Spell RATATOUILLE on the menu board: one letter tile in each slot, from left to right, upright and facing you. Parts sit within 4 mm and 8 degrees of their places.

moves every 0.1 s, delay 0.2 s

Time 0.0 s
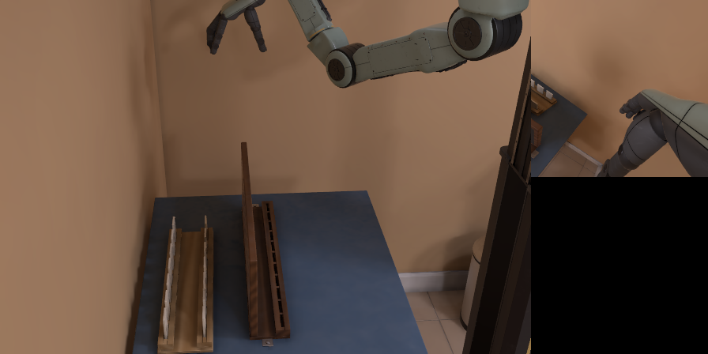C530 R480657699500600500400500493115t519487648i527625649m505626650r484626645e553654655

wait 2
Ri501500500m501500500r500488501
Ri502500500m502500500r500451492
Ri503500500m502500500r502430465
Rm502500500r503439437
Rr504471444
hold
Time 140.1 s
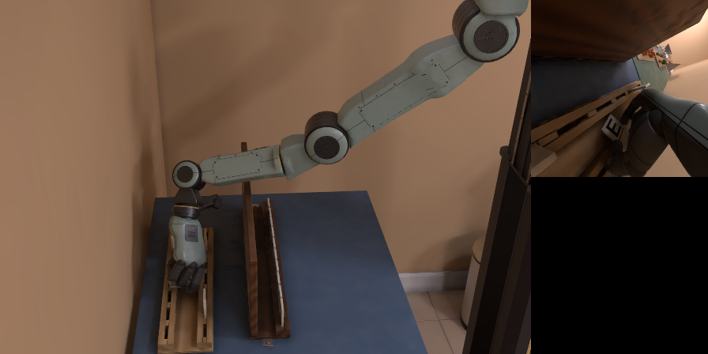C530 R447759567459591493540511409020t523528629i523582630m508552582r486549573e534673591

R500492499
R500491500i500496499m500501498r500501498
R501490500
R500489500
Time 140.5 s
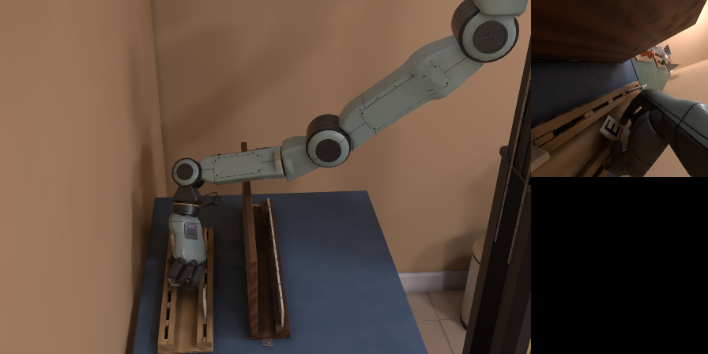C530 R447756566459591493540511409019t523529629i523582631m508552579r486550570e536675591

R499486500
R499483500
R501489500
R501497500
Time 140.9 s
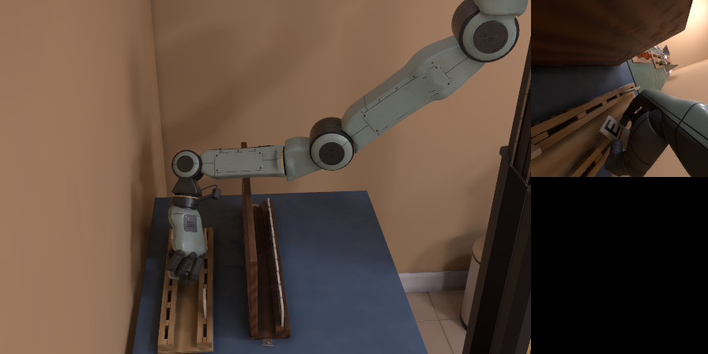C530 R446750566459591493540511409020t523529629i523582631m508553579r486551569e538677591

R500500500
hold
R500499500
R500494500
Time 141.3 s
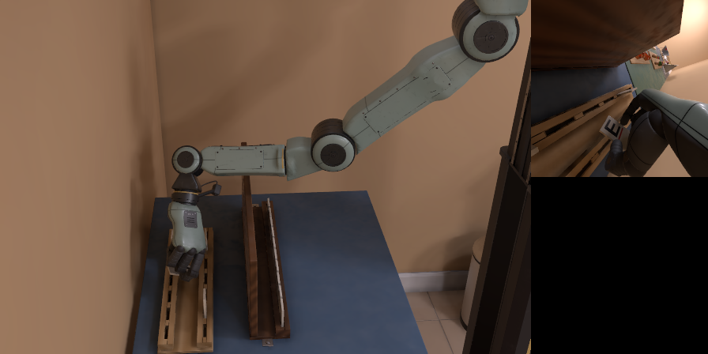C530 R447749567459591493540511409020t523529629i523582631m508553579r486551569e538677591

R500488500
R500484500
R500483500
R500489500
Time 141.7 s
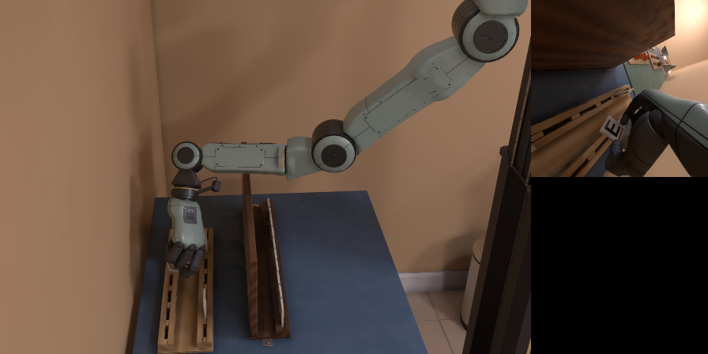C530 R447745567459591493540511409020t523529629i523582631m508553579r486551569e539678591

R500496500
hold
hold
hold
R500495500e500495500
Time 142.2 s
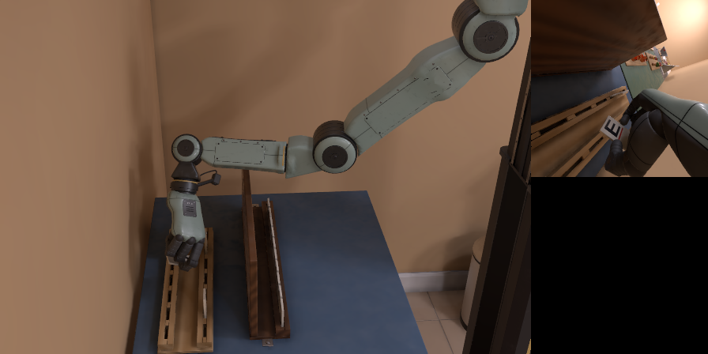C530 R447742567459591493540511409020t523529629i523582631m508553579r486551569e539679591

R500487500t498502499m500500499e500487500
R500479500e500481500
R500475500e500480500
R500477500e500481500
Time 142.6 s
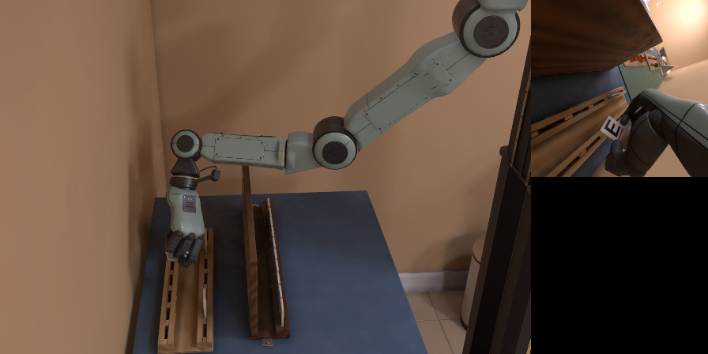C530 R447736567459591493540511409020t522529629i523582631m508553578r486551569e539674591

R500481500e500481500
R500483500e500481500
R500488500e500481500
hold
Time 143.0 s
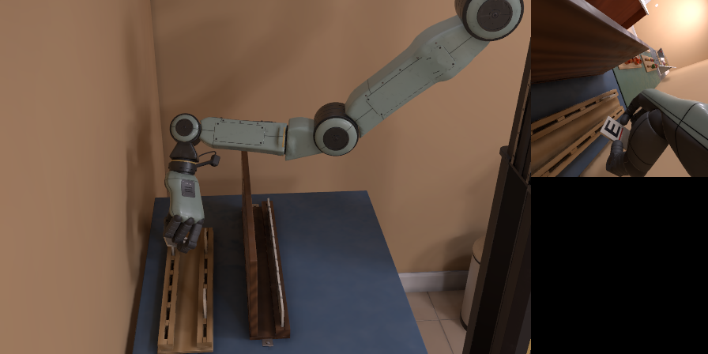C530 R447727567459591493540511409020t521529629i523582631m508553578r486551569e539665591

hold
hold
hold
hold
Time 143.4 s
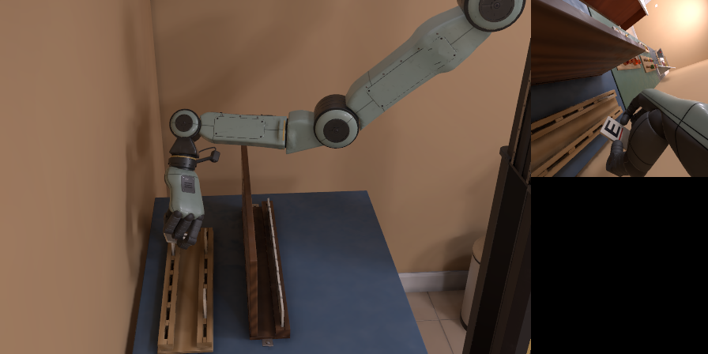C530 R447726567459591493540511409020t521529629i523582631m508553578r486551569e539662591

R508492492499502497500
R516484484497505494500
R524477478496507492500
R530471473496508491500
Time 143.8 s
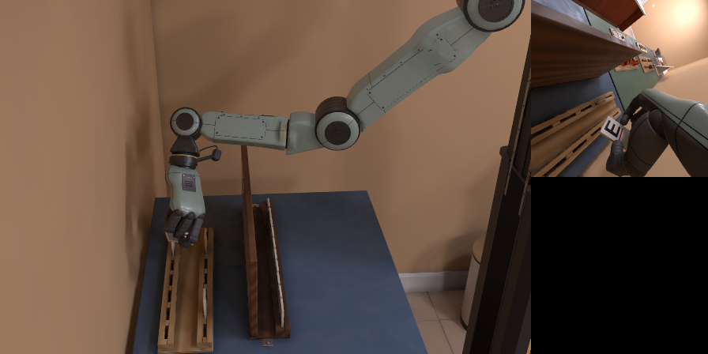C530 R450723563463592492537507407020t521529629i523582631m508553578r486551569e542665589

R533469470496509489500
R535468469496509488500
R536469470497509488500
R538471470497509488500
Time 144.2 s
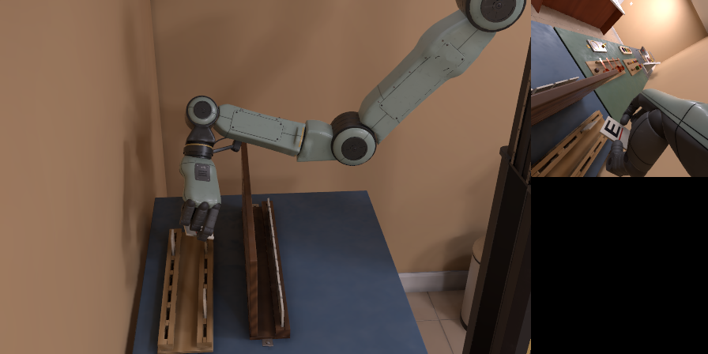C530 R465709551476597491524497403020t521529629i523582631m508553578r486551569e550672585

R542479472498508488500
R543489474500506487500
R536503480503503487500
R526515488505500489500
